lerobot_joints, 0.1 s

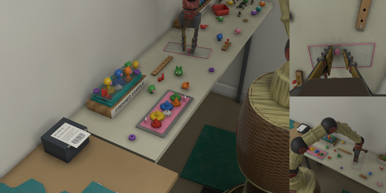R joints 45 32 30 79 2 40 -131, 486 -422 32, -1 0 -100, 100 -9 -1, 31. Torso joints 208. Base. Camera 247 1080 931, 23 -75 -62, -96 -28 -2
{"j1.pos": 45.3, "j2.pos": 31.7, "j3.pos": 29.8, "j4.pos": 79.3, "j5.pos": 1.8, "j6.pos": 39.9, "j7.pos": -131.4, "grip.pos": 23, "t1.pos": 207.7, "forward.pos": 0.0, "left.pos": 0.0, "turn_left.pos": 0.0}

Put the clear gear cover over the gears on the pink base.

{"j1.pos": 45.4, "j2.pos": 31.5, "j3.pos": 30.0, "j4.pos": 79.6, "j5.pos": 2.1, "j6.pos": 39.2, "j7.pos": -131.6, "grip.pos": 7, "t1.pos": 207.7, "forward.pos": 0.0, "left.pos": 0.0, "turn_left.pos": 0.0}
